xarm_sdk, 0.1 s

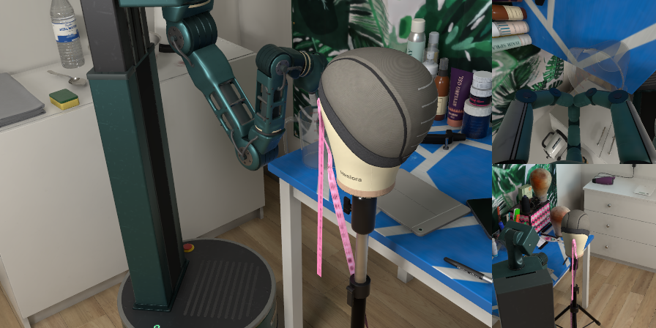R 405 3 202, 15 60 -79, -85 -33 -41, 2, tips 0 -10 135, 7 4 136, -9 5 136. Camera 480 -1400 833, -17 84 -51, 98 16 -6
arm.set_servo_cartesian([404.5, 2.8, 201.7, -152.3, 27.1, -55.1])
arm.set_gripper_position(13)
arm.move_thumb(0.0, -10.0, 135.3)
arm.move_index(6.8, 3.9, 135.5)
arm.move_middle(-9.0, 5.2, 136.1)

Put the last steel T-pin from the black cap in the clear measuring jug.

arm.set_servo_cartesian([404.7, 4.0, 198.5, -152.9, 26.6, -54.8])
arm.set_gripper_position(0)
arm.move_thumb(0.0, -8.9, 134.3)
arm.move_index(4.8, 1.9, 133.5)
arm.move_middle(-6.0, 4.2, 134.0)
